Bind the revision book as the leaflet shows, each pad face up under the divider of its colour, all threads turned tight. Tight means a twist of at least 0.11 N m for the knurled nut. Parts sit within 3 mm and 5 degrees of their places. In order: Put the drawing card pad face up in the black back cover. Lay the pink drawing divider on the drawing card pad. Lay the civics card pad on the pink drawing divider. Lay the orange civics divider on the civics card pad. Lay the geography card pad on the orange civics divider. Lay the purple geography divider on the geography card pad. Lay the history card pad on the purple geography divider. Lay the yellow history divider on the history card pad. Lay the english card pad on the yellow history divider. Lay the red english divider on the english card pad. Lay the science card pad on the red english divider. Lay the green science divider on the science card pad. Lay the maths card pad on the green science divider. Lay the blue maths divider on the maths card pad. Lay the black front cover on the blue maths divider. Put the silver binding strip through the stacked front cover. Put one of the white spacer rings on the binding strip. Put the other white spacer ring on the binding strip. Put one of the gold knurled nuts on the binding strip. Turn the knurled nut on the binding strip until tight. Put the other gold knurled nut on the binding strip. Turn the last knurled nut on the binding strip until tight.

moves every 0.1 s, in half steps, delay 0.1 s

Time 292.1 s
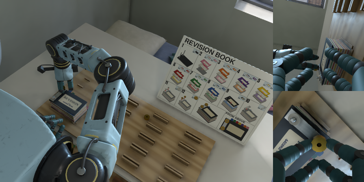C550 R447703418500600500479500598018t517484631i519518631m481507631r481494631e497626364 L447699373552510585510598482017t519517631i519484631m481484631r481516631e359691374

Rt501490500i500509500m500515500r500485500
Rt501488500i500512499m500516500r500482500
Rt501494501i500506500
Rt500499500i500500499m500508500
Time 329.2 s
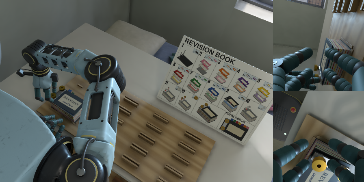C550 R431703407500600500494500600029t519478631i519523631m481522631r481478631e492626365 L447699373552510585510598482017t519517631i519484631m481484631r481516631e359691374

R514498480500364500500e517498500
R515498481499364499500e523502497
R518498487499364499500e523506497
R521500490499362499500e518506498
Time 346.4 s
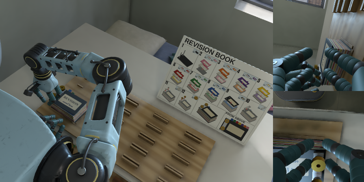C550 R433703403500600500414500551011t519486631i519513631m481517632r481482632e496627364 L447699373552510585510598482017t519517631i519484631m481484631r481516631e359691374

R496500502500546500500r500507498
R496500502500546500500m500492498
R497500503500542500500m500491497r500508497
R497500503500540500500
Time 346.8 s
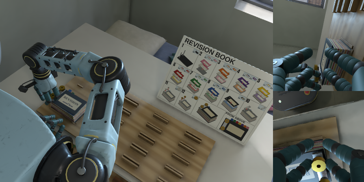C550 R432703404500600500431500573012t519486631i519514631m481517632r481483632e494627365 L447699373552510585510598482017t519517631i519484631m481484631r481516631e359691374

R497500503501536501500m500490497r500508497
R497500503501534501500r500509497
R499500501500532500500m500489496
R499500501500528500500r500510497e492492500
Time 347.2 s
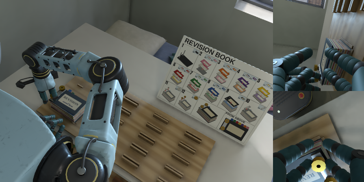C550 R432703405500600500450500586012t519486631i519514631m481517632r481483632e494628365 L447699373552510585510598482017t519517631i519484631m481484631r481516631e359691374

R499500501500526500500m500488496
R500498500500522500500r500511496
R500498500500520500500m500488495r500512496
R500498500500518500500m500487495
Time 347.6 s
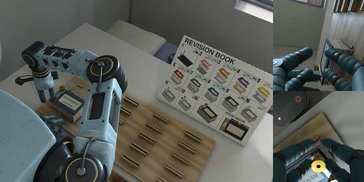C550 R431703406500600500464500593012t519486631i519514631m481517632r481483632e492627365 L447699373552510585510598482017t519517631i519484631m481484631r481516631e359691374

R500500500500516500500r500513496
R501500499500514500500
R501498499501512499500m500486495r500514495
R501498499503510500500
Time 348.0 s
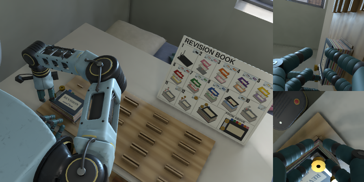C550 R431703406500600499474501596012t519486631i519514631m481517632r481483632e492627365 L447699373552510585510598482017t519517631i519484631m481484631r481516631e359691374

R501498499501510501500m500485494r500514495
R501500499500510500500r500515494
R501500499500510500500m500484494
R501498499500510500500
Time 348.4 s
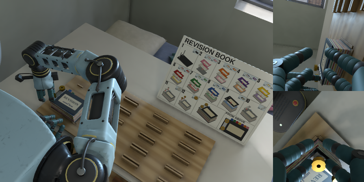C550 R431703406500600500480500598012t519486631i519514631m481517632r481483632e492627365 L447699373552510585510598482017t519517631i519484631m481484631r481516631e359691374

R501498499500510500500m500483493r500516494
R500498500500510500500
R501500499500508500500m500482493
Rr500517493
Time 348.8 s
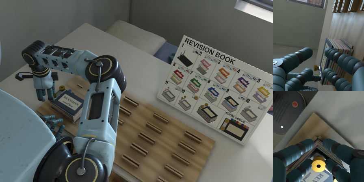C550 R431703406500600500485500599012t519486631i519514631m481517632r481484632e492627365 L447699373552510585510598482017t519517631i519484631m481484631r481516631e359691374

hold
R500498497m500481492r500518493
hold
Rm500480492r500519492
R501498499500504500500
R501498499500508500500m500480491
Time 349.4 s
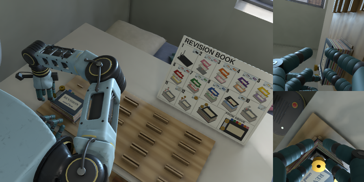C550 R431703407500600500487500599012t519486631i519514631m481517632r481484632e491627365 L447699373552510585510598482017t519517631i519484631m481484631r481516631e359691374

R500498500500514500500m500479491r500520492
R500500500500518500500
R500498500501522501500r500520491
R501498501501522501500m500478490r500521491
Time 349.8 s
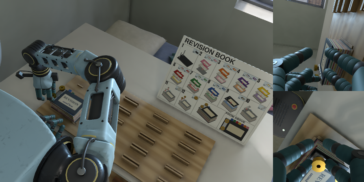C550 R431703407500600499495501600012t519486631i519514631m481516632r481484632e491627365 L447699373552510585510598482017t519517631i519484631m481484631r481516631e359691374

R501498501500522500500
R501498501500522500500m500477490
R500500500501522499500r500522490
R500498500501522499500
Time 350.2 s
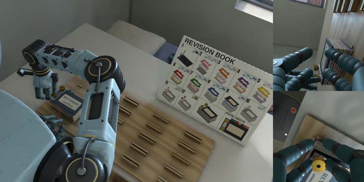C550 R431703408500600500508500600012t519486631i519514631m481516632r481484632e491627365 L447699373552510585510598482017t519517631i519484631m481484631r481516631e359691374

R500498500500522500500m500476489r500523490
R501498501500522500500
R503498500500520500500r500523489
R503498500500520500500m500475488r500524489
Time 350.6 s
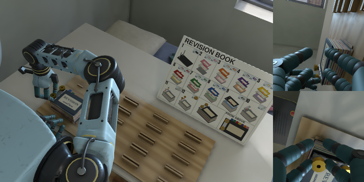C550 R431703408500600500520500598012t519486631i519514631m481516632r481484632e491627365 L447699373552510585510598482017t519517631i519484631m481484631r481516631e359691374

R503498500500520500500e499492499
R501498499500516500500m500474488
Rr500525488
hold
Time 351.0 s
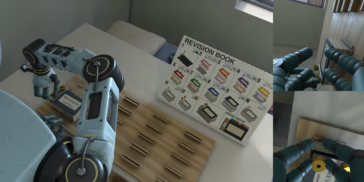C550 R431703409500600500530500595012t519486631i519514631m481517632r481484632e490626365 L447699373552510585510598482017t519517631i519484631m481484631r481516631e359691374

Rm500473487
Rr500526488
R500500497501498501500t500494500i500507500m500478489r500520489
R500500494501482501500t500489500i500511500m500484490r500514491
R500500492500466500500m500486490r500513491
R500500492500468500500m500487491r500511492
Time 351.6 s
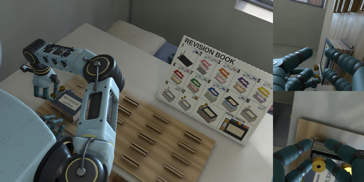C550 R431704409500600500527500596022t519481631i519519631m481517631r481483631e490626365 L447699373552510585510598482017t519517631i519484631m481484631r481516631e359691374

Rm500489493r500510494
Rm500490495r500509495
Rm500492496r500508496
Rm500493497r500506497
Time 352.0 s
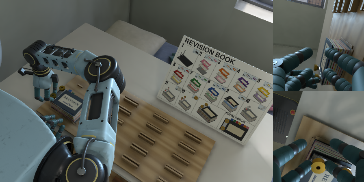C550 R431704408500600500513500599034t519475631i519525631m481517628r481482628e491627365 L447699373552510585510598482017t519517631i519484631m481484631r481516631e359691374

Rm500495498r500505498
Rm500497499r500504499
Rm500498500r500503500
Rm500499500r500501500
Rm500501501r500500501
Rm500502501r500499501
Rm500503501r500498501
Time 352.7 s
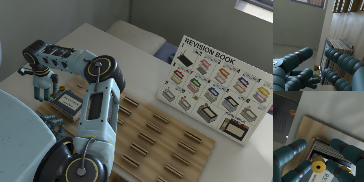C550 R431704408500600500514500599034t519475631i519525631m481519629r481481629e491627365 L447699373552510585510598482017t519517631i519484631m481484631r481516631e359691374

Rm500505501r500497501
Rm500505501r500495501
Rm500505501r500495501
Rm500503501
hold
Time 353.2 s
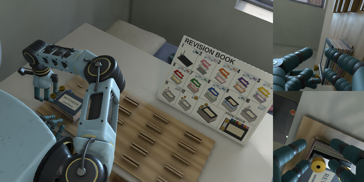C550 R431704408500600500514500599034t519475631i519525631m481524631r481476631e491627365 L447699373552510585510598482017t519517631i519484631m481484631r481516631e359691374

hold
R500478497
R504456496
R521440484
R540438469
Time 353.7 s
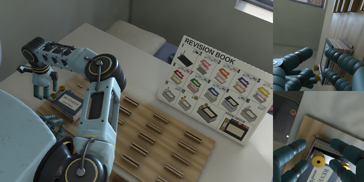C550 R431699408500600500514500599034t519475631i519525631m481525631r481475631e491625365 L447699373552510585510598482017t519517631i519484631m481484631r481516631e359691374

R567446453e580450480
R586454438
R599460431
R600462427
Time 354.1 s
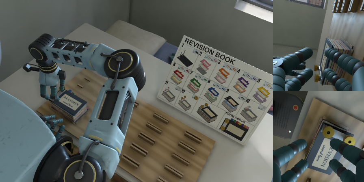C550 R443690400500600501513499599034t519475631i519525631m481525631r481475631e504617362 L447699373552510585510598482017t519517631i519484631m481484631r481516631e359691374

R601462425e605464439
R601462425
R600462427
R596466431
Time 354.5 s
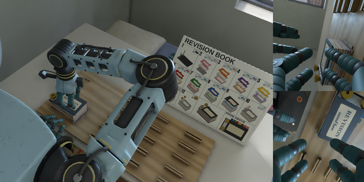C550 R460684387499600501513499599034t519475631i519525631m481525631r481475631e523611351 L447699373552510585510598482017t519517631i519484631m481484631r481516631e359691374

R579472443
R557480458
R532488475
hold
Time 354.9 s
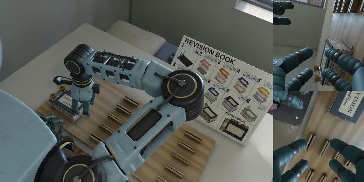C550 R473679378499600501514499599034t519475631i519525631m481525631r481475631e536609339 L447699373552510585510598482017t519517631i519484631m481484631r481516631e359691374

hold
hold
hold
hold
